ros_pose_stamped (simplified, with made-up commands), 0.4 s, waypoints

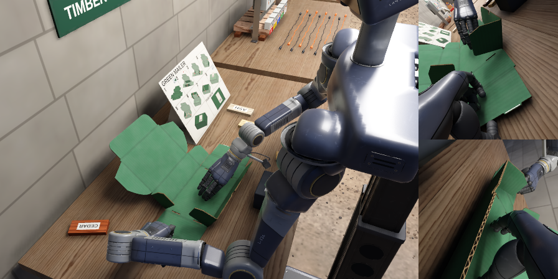R 393 -39 861, 44 -1 -90, 7 100 3, 96, tips 9 -13 122, 16 105 124, 4 103 125, -13 105 122, -28 103 103. L 435 245 850, 0 -14 -99, 4 99 -14, 27, tips 16 -18 106, 16 -76 107, 6 -44 74, -10 -40 66, -21 -39 60. Base. Camera 50 733 1767, 33 -70 -63, -91 -42 -1
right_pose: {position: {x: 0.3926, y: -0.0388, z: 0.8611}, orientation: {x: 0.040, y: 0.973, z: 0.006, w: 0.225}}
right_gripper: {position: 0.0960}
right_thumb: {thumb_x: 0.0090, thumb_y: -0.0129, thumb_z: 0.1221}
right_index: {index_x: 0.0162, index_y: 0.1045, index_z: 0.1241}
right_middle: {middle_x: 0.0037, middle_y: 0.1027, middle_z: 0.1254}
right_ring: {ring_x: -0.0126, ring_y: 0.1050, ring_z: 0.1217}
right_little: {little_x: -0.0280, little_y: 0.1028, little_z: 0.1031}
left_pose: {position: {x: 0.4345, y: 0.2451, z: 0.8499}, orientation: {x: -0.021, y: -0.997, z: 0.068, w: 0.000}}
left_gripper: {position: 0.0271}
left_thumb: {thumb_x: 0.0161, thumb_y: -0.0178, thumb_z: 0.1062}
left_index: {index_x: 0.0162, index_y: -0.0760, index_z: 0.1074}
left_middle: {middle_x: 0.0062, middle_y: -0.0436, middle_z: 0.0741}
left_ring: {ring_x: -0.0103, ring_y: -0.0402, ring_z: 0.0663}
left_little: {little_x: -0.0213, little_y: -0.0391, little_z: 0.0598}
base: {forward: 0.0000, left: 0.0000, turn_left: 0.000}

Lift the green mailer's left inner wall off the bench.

right_pose: {position: {x: 0.3939, y: -0.0428, z: 0.8470}, orientation: {x: 0.036, y: 0.975, z: -0.007, w: 0.217}}
right_gripper: {position: 0.0860}
right_thumb: {thumb_x: 0.0150, thumb_y: -0.0058, thumb_z: 0.1252}
right_index: {index_x: 0.0212, index_y: 0.1023, index_z: 0.1254}
right_middle: {middle_x: 0.0041, middle_y: 0.1028, middle_z: 0.1255}
right_ring: {ring_x: -0.0125, ring_y: 0.1051, ring_z: 0.1217}
right_little: {little_x: -0.0281, little_y: 0.1014, little_z: 0.1042}
left_pose: {position: {x: 0.4366, y: 0.2406, z: 0.8649}, orientation: {x: 0.008, y: -0.994, z: 0.109, w: -0.002}}
left_gripper: {position: 0.0268}
left_thumb: {thumb_x: 0.0162, thumb_y: -0.0178, thumb_z: 0.1060}
left_index: {index_x: 0.0160, index_y: -0.0761, index_z: 0.1074}
left_middle: {middle_x: 0.0064, middle_y: -0.0435, middle_z: 0.0736}
left_ring: {ring_x: -0.0104, ring_y: -0.0403, ring_z: 0.0667}
left_little: {little_x: -0.0211, little_y: -0.0384, little_z: 0.0586}
base: {forward: 0.0000, left: -0.0003, turn_left: -0.001}
